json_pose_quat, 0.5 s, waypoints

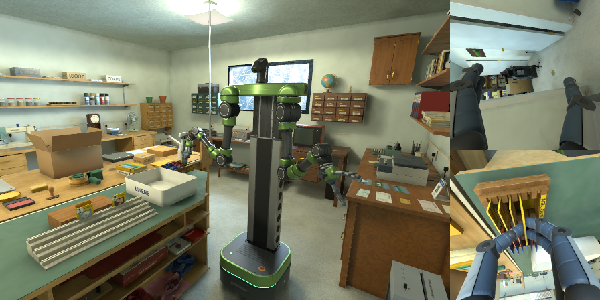R 167 -596 107, 40 10 -91, -5 99 9, 0, tips 0 -8 144, 12 7 146, -12 7 146. L 368 637 196, 55 78 -31, -18 -25 -95, 126, tips 0 75 145, 12 -74 147, -12 -74 147. Base. Camera 1475 771 587, -79 -58 -22, -59 80 1
{"right": {"position": [0.167, -0.596, 0.107], "rotation": [0.203, -0.017, 0.978, 0.049], "gripper": 0.000, "thumb": [0.000, -0.008, 0.144], "index": [0.012, 0.007, 0.146], "middle": [-0.012, 0.007, 0.146]}, "left": {"position": [0.368, 0.637, 0.196], "rotation": [0.560, -0.772, 0.243, -0.177], "gripper": 0.126, "thumb": [0.000, 0.075, 0.145], "index": [0.012, -0.074, 0.147], "middle": [-0.012, -0.074, 0.147]}, "base": [0.000, 0.000, 0.000]}

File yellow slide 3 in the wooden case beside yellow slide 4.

{"right": {"position": [0.176, -0.594, 0.088], "rotation": [0.145, -0.017, 0.989, 0.036], "thumb": [0.000, 0.000, 0.141], "index": [0.012, 0.000, 0.143], "middle": [-0.012, 0.001, 0.143]}, "left": {"position": [0.368, 0.636, 0.196]}}
